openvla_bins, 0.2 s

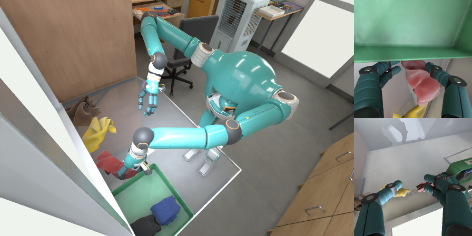R -158 -40 809, -34 89 30, 64 45 -62, 45, tips 0 -32 145, 12 31 146, -12 31 146. L -193 225 699, -36 69 63, -67 28 -68, 52, tips 0 35 146, 12 -34 146, -12 -34 146. Base. Camera 1574, 12 -61 -78

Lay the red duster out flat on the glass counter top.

128 128 128 128 128 128 92 128 128 128 128 128 128 128 128 128 128 129 129 128 128 128 86 128 127 128 128 128 128 128 129 128 128 128 128
